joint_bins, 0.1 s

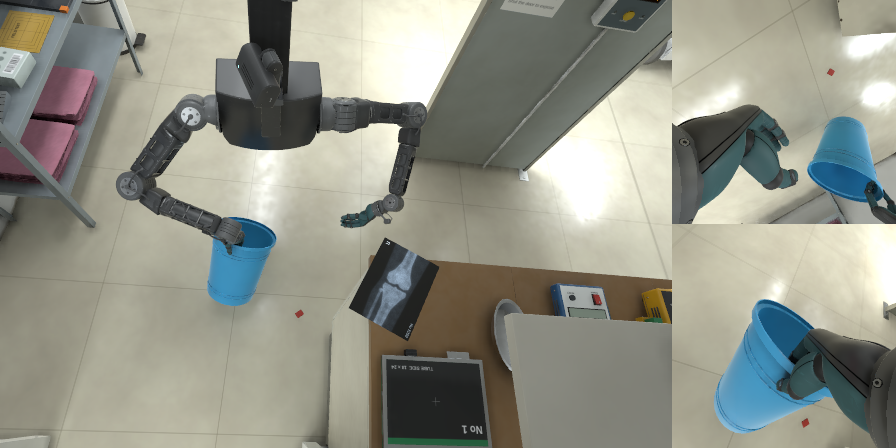R joints 37 45 -67 117 60 -91 -96, 366 -167 387, 44 -16 -88, -83 30 -47, 0, tips 14 42 123, 18 53 125, 3 55 125, -12 58 120. L joints -54 66 13 111 115 -57 71, 254 303 399, -2 -100 -9, -4 -8 100, 39, tips 15 -19 124, 21 -73 126, 4 -73 125, -12 -74 122. Torso joints 106. Base. Camera 940 -32 1910, -40 18 -90, 10 98 15

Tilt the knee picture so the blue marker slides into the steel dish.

129 128 128 127 127 128 126 1 128 128 128 128 128 128 128 128 128 128 128 128 128 128 128 128 128 128 128 105 128 128 128 128 128 128 128 128 128 128 128 128 128 128 128 128
